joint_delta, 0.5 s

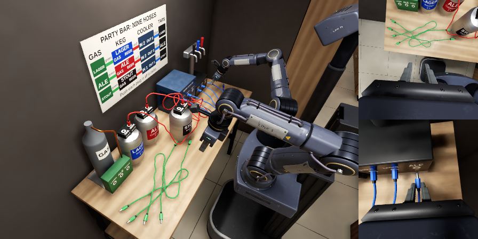R joints 59 52 46 70 -52 43 -10, 582 -521 851, 43 1 -90, 0 -100 -1, 14. L joints -3 -26 -2 107 -21 84 0, 276 328 1163, 26 1 -97, 4 -100 0, 31. Torso joints 498. Base. Camera 106 814 1759, 36 -64 -68, -86 -50 1

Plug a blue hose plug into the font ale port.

R477513492473496507502486 B500500500
